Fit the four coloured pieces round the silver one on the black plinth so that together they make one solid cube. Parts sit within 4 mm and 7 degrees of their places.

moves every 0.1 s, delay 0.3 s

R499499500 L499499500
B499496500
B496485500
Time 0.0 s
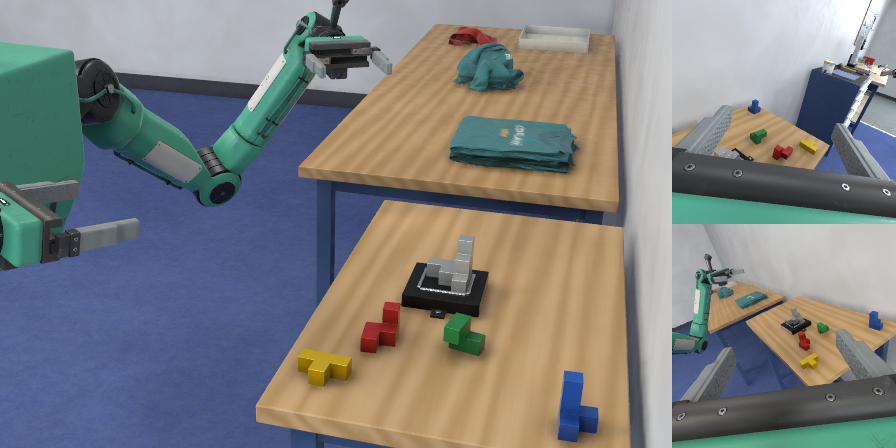C524 R440595472569514571571508430110e353664421 L511590622531509405405499469110e439661678

R497500498 L497498498 B492471500
B488459500
B486449499
B484444499
B484443500
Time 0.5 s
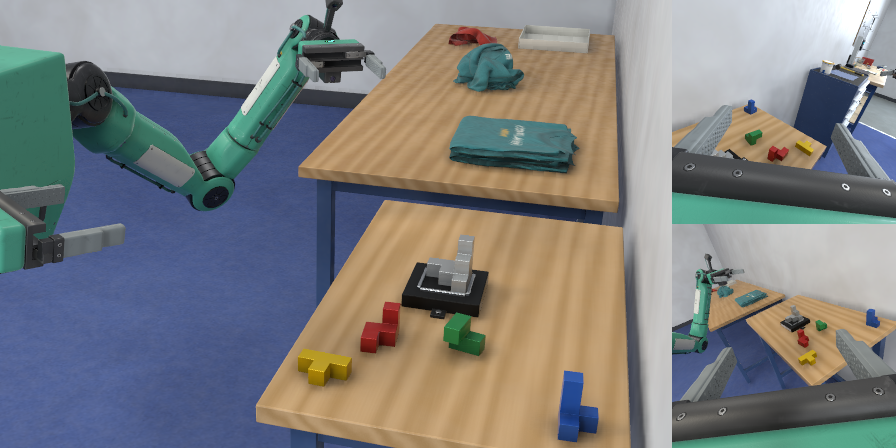C524 R433595464569514571571508430110e346665412 L505591614531509405405499469110e432661669

B485447500
B487453500
B490464500
B494478500
hold
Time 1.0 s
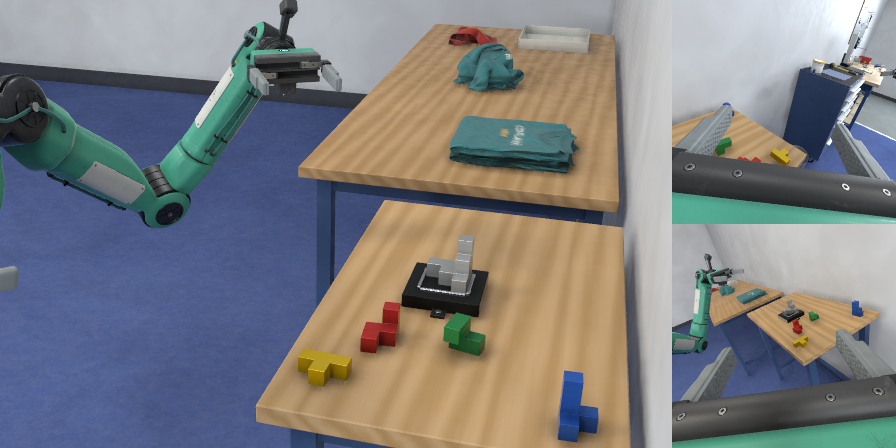C524 R415595439569514571571508430110e328664388 L486590589531509405405499469110e415661645

hold
hold
hold
hold
hold
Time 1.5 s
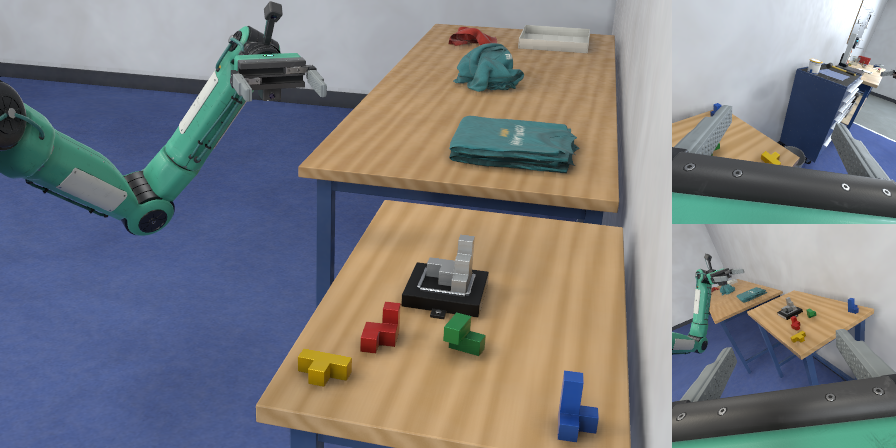C524 R412595436569514571571508430110e325664384 L484591586531509405405499469110e411661641

hold
hold
hold
L499498498499501500500
L501497495497502499500
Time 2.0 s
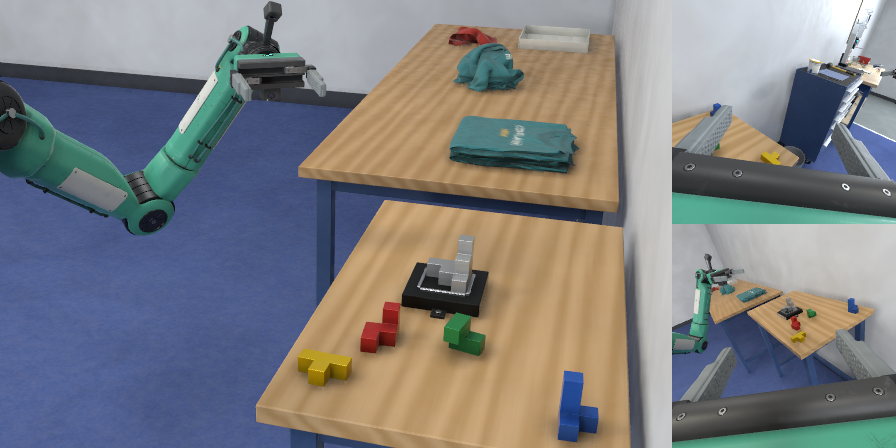C524 R412595435569514571571508430110e325664384 L483590585531509405405499469110e411661641

L504495492495503499500e504501496
L507494489493504498500e506500495
L509492485491505498500e508501493
L512490481488506498500e511503489
L515488479485506498500e513503487
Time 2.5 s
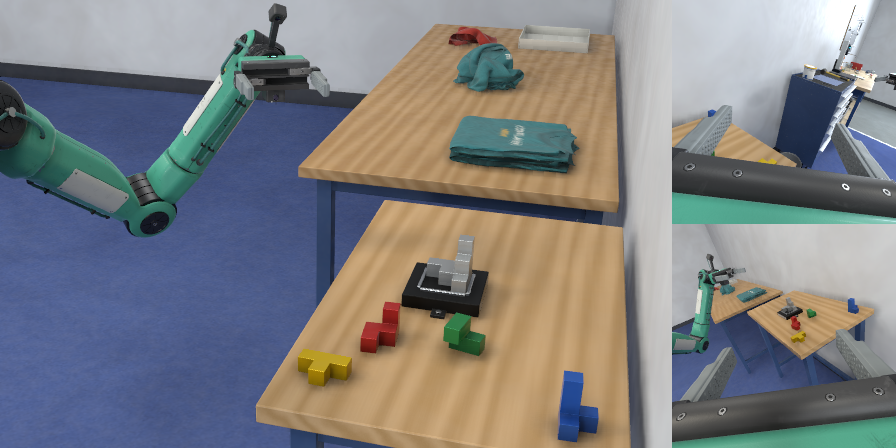C524 R412595435569514571571508430110e325664384 L485589582527502404404498473110e413661639

L518487477483506499500e515503485
L522487474482506499500e517502482
L527487472481505500500e519501480
L532488469480503503500e520500478
L537490466479502505500e521499477
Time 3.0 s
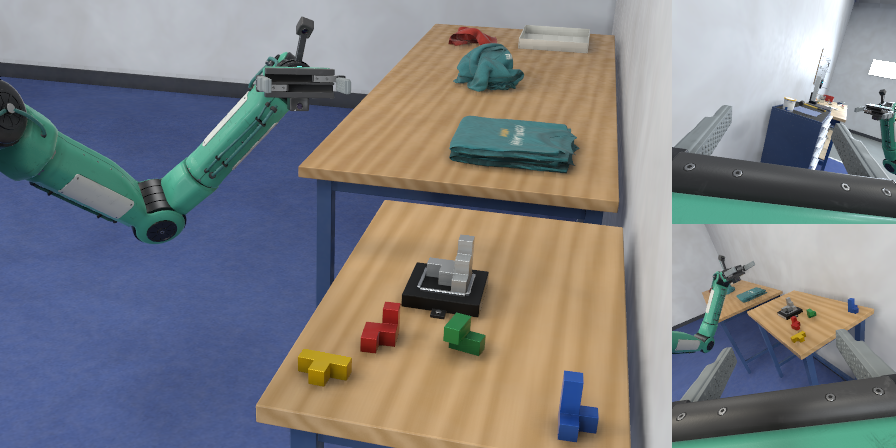C524 R412595435569514571571508430110e325664384 L495583570515475404401495486110e420662632

L542494463480500507500e523497475
L546499458482498510500e524496473
L550504453484496512500e524494472
L553511447488494514500e525491471
L553519442492493517500e525488470
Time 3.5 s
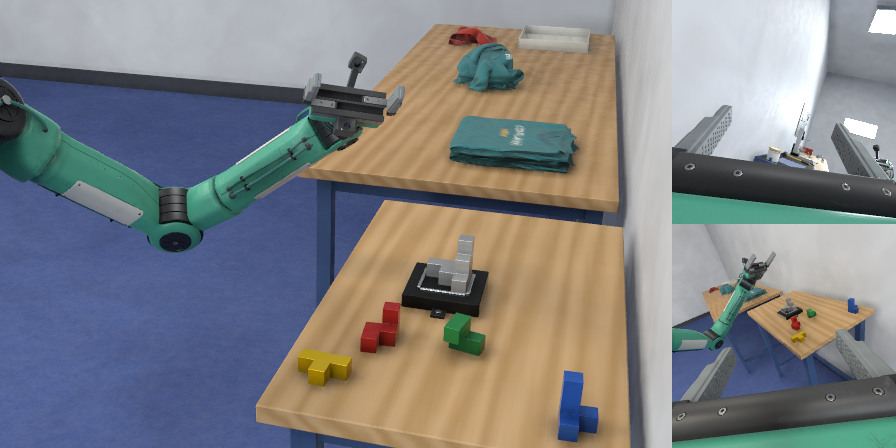C524 R412595435569514571571508430110e325664384 L516579551517444419402480493110e432661619

L552527437496491519500e524486470
L550536434502490520500e524483470
L546544432507490520500e524480470
L541550434511490519500e523478470
L535556438516489518500e521476471
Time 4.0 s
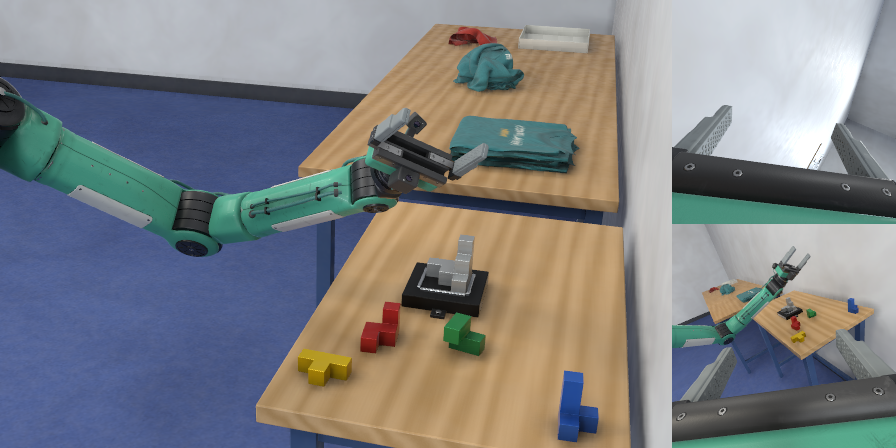C524 R412595435569514571571508430110e325664384 L544592520544444430414451485110e445654603

L529559444520489518500e520474472
L524560453523490517500
L519559464525490515500e517471474
L516555475527491513500e515470475
L513552485528492511500
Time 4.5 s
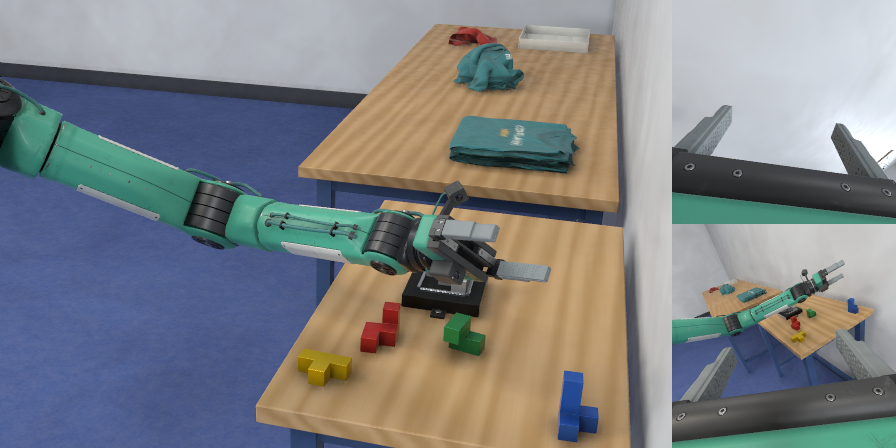C524 R411595435569514571571508430110e325665384 L563622488570484430439436453110e455642588

L512545495527492510500
L511537504526492509500e510470478
L509529510525493508500e507473479
L507524515523494507500e506475481
L507516518521494506500e504476482
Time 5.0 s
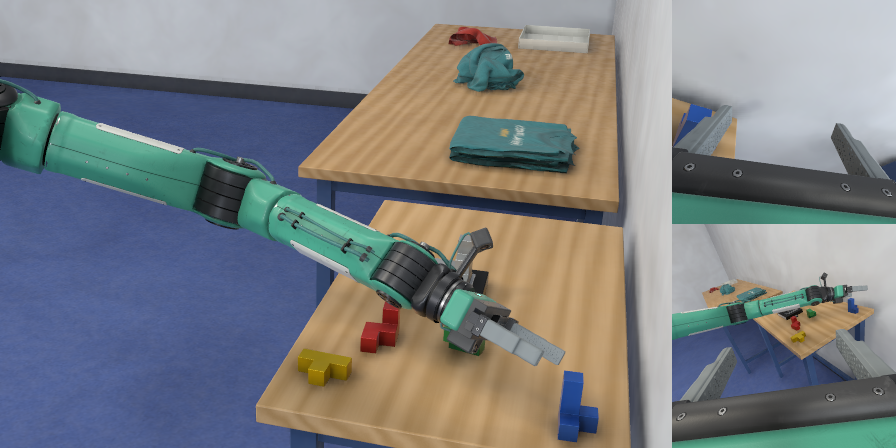C524 R411595435569514571571508430110e325664384 L571648481579529446460458419110e461627576

L506510521519494505500e503479485
L505505520516495504500e503483485
L504503518513496504500e501486487
L503500516510496503500e501488488
L502498513508497502500e501492489
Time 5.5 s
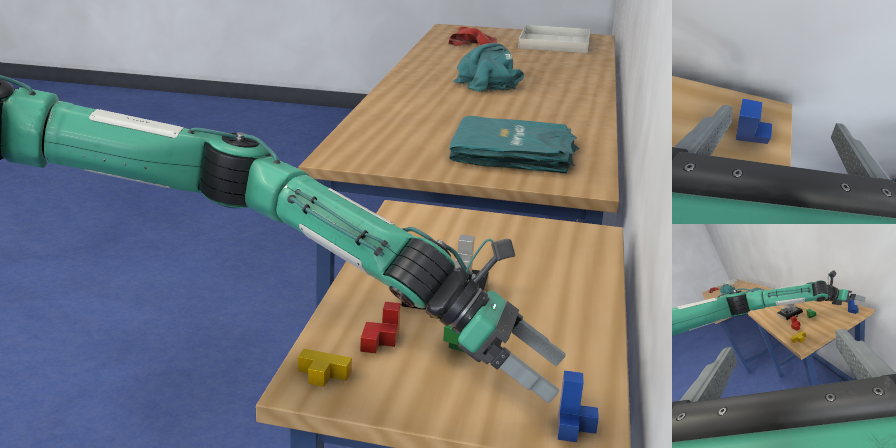C524 R411595435569514571571508430110e325664384 L575657490579553470472488405110e464616569

L500498508506498501500e499495492
L499499505
hold
hold
hold
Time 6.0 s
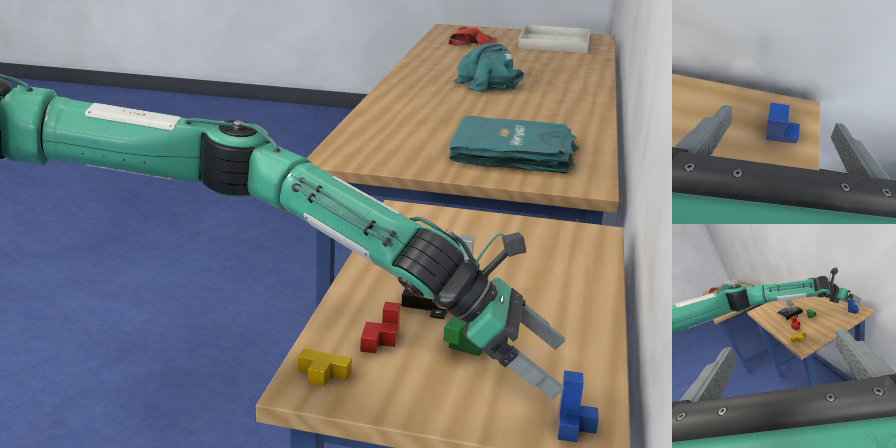C524 R411595435569514571571508430110e325665384 L577657495579559481476500403110e464611567

hold
hold
L498498501
hold
L498498502
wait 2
L501503501500500500460
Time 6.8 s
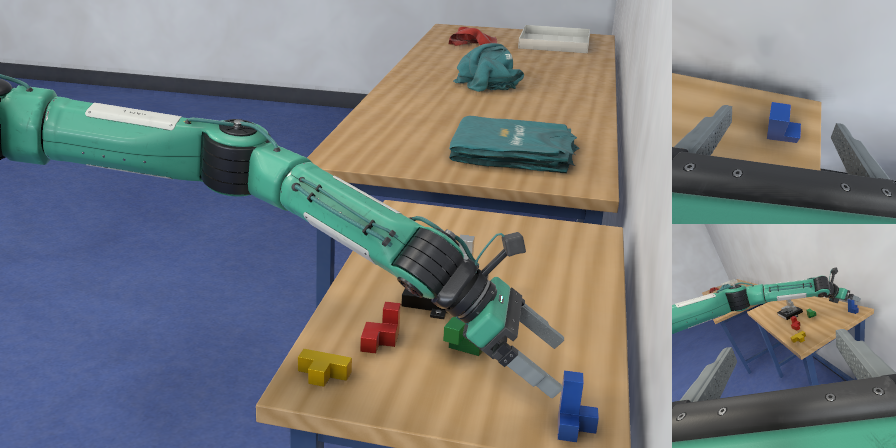C524 R411595435569514571571508430110e325664384 L577657496579559481476500403110e464611567

L504509501500499501460
L508517500499499501460
L510521500499499500460
L509520500500499499473
L506516500
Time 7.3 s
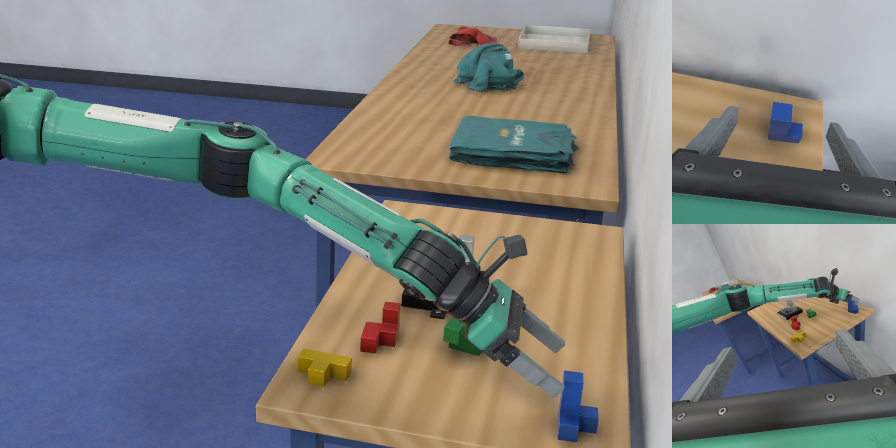C524 R411595435569514571571508430110e325664384 L578660496578559481477500403076e464613563

L504510500500500500500
L502507501
L499503501
hold
hold
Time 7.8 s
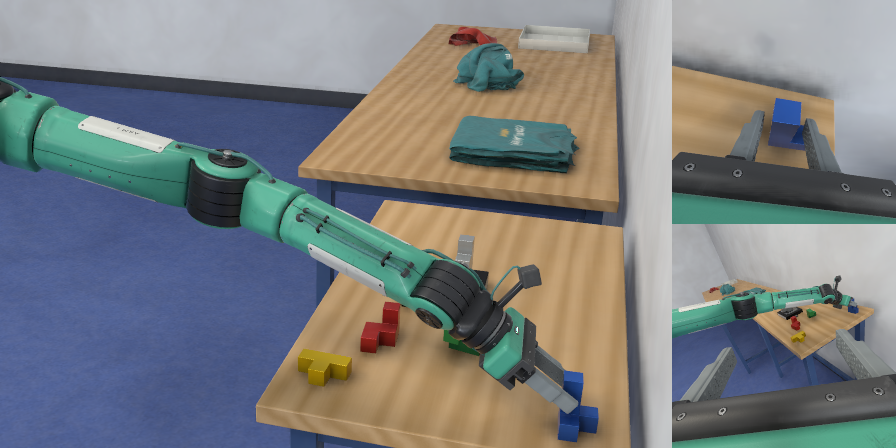C524 R411595435569514571571508430110e325664384 L583669495578559482478499403043e460619549

L497498503
hold
L497499502500501500460
L497500502500502499460
L498500503500502499463
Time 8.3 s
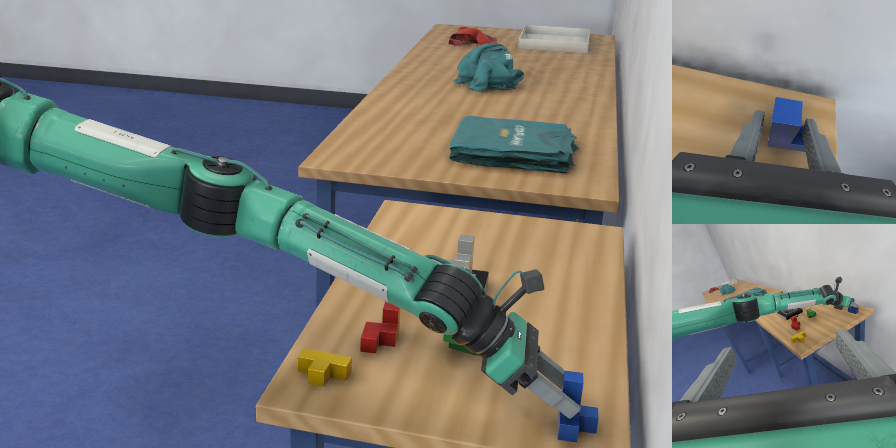C524 R411595435569514571571508430110e325664384 L584670495579559482478499402043e459619548

hold
L497495502
L496486502500499500500
L494472509500496500500
L489459521499490500500
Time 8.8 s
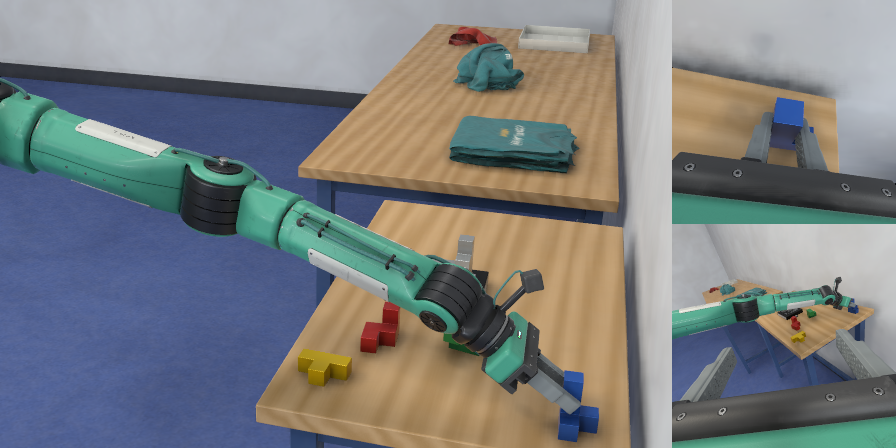C524 R411595435569514571571508430110e325664384 L584670495578559480476500403025e460619549

L483455538499483500500
L478457552499476500500e506471549
L474465561500471500500
L471472564500469500500
L470481566500467500500
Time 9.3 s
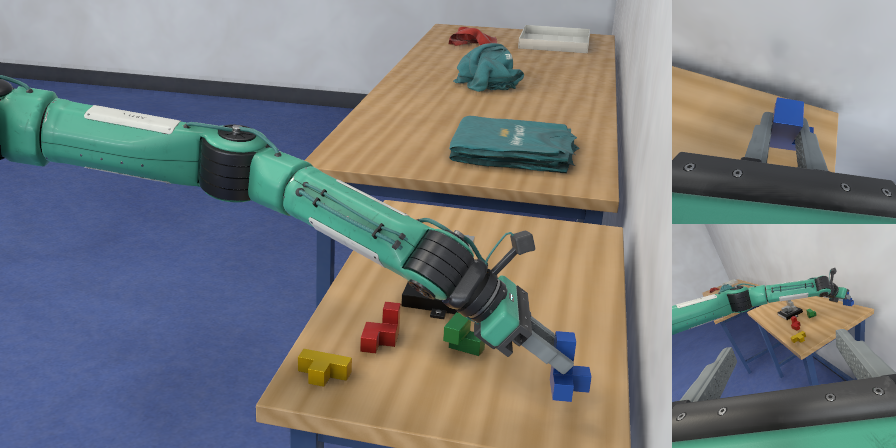C524 R411595435569514571571508430110e325664384 L579654506581559495494499400025e465607573

L469487567500466500500
L468493566500467501500
L467496566500467500500e498497518
L466498567500466500500e497498518
L465500566500466500500e497501517
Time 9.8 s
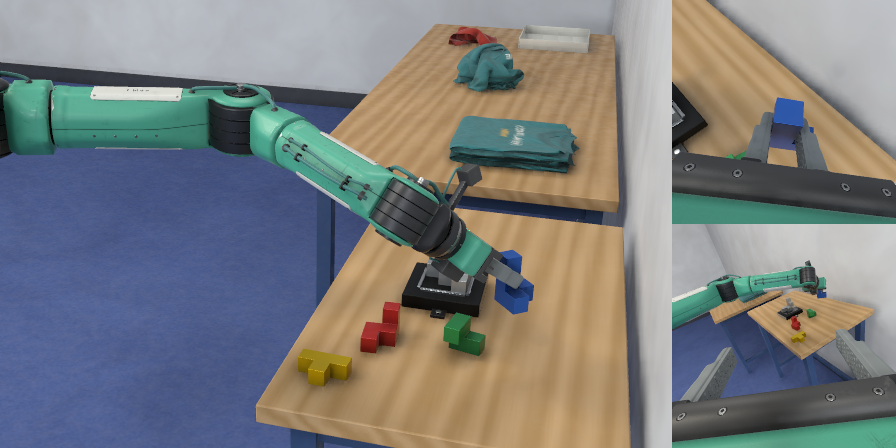C524 R411595435569514571571508430110e325664384 L564643540571559540550499413025e464601590

L466507562500467500500
L468518557500469501500
L475529543500477501500
L486535524500487500500
L494532508500495500500
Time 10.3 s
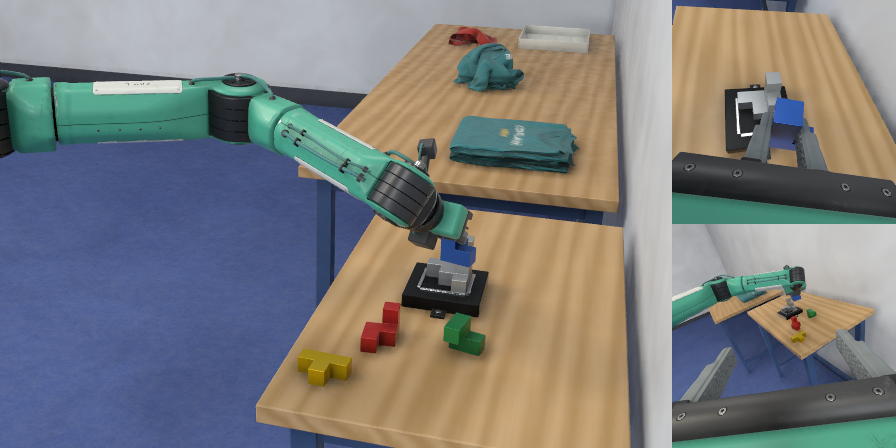C524 R411595435569514571571508430110e325664384 L547645574536559572590498456025e462603601

L497523501
L498513500
L498505500
hold
hold
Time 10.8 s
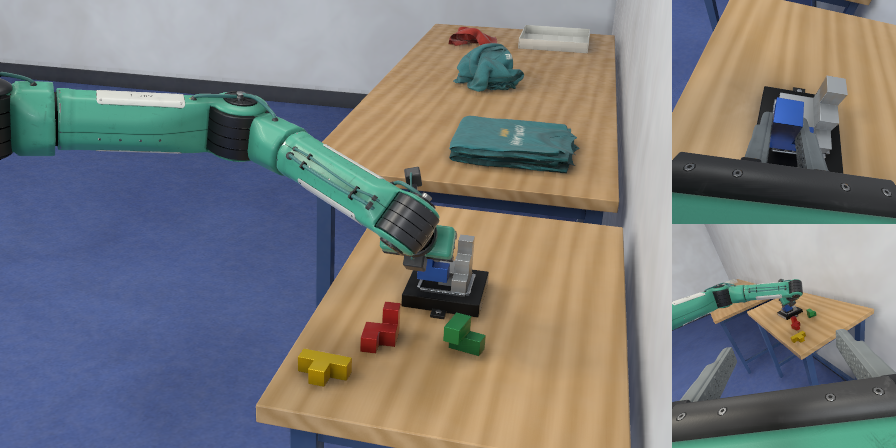C524 R412595435569514571571508430110e325664384 L542660583523559577596499472025e461611602

hold
hold
hold
L499498499
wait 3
L500498501
